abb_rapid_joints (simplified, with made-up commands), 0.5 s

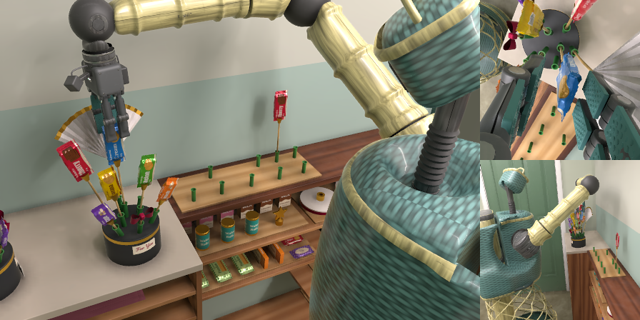R joints 126 7 78 84 129 89 -8, 658 202 326, -6 -1 -100, 98 -16 -5, 40. Torso joints 512. Camera -127 655 815, 56 -62 -54, -73 -68 4
MoveAbsJ [125.7,6.5,77.7,83.7,128.9,89.0,-8.3], v10, fine, tool0;
g_MoveTo 40.1;
Set_torso [512.0];

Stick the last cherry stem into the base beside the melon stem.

MoveAbsJ [127.7,9.0,78.8,83.7,130.3,91.9,-9.2], v100, fine, tool0;
g_MoveTo 48.6;
